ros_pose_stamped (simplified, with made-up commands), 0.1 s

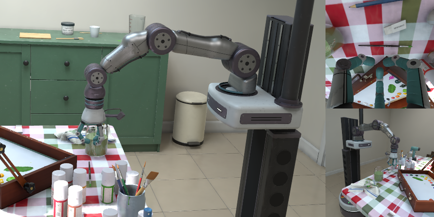R 543 23 840, -1 0 -100, 56 83 0, 17, tips 0 -17 110, 12 7 110, -12 7 110. Camera 746 1566 1483, -25 -92 -31, -97 24 8
pose: {position: {x: 0.5434, y: 0.0232, z: 0.8397}, orientation: {x: -0.294, y: -0.956, z: 0.002, w: 0.002}}
gripper: {position: 0.0172}
thumb: {thumb_x: 0.0000, thumb_y: -0.0173, thumb_z: 0.1103}
index: {index_x: 0.0123, index_y: 0.0071, index_z: 0.1099}
middle: {middle_x: -0.0124, middle_y: 0.0072, middle_z: 0.1101}

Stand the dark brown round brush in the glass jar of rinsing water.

pose: {position: {x: 0.5473, y: 0.0237, z: 0.8210}, orientation: {x: -0.298, y: -0.955, z: -0.002, w: -0.001}}
gripper: {position: 0.0166}
thumb: {thumb_x: 0.0000, thumb_y: -0.0163, thumb_z: 0.1113}
index: {index_x: 0.0143, index_y: 0.0081, index_z: 0.1109}
middle: {middle_x: -0.0144, middle_y: 0.0082, middle_z: 0.1111}
